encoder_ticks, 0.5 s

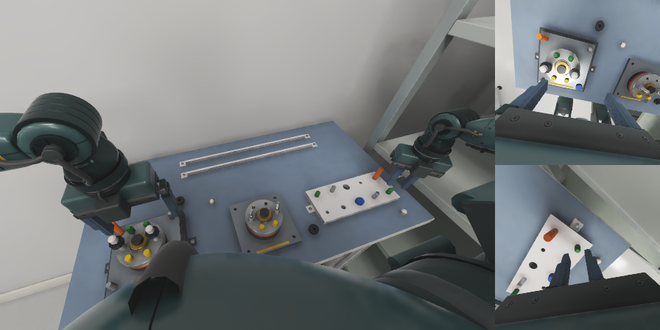R joints 84 101 -104 101 -92 70 -139, 295 -555 68, 0 0 -100, -65 -76 0, 27. L joints 93 39 -89 128 -87 91 -92, 329 109 190, 0 -1 -100, -1 -100 1, 107. Torso joints 463. Base. Camera 104 -25 530, 64 -21 -74, -32 -95 0
3004,3192,866,3192,997,2848,462,27,3102,2495,1041,3504,1063,3082,1006,107,463,0,0,2048

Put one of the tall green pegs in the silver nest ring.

2990,3182,850,3183,992,2816,467,27,3102,2494,1040,3503,1063,3082,1006,107,463,0,0,2048
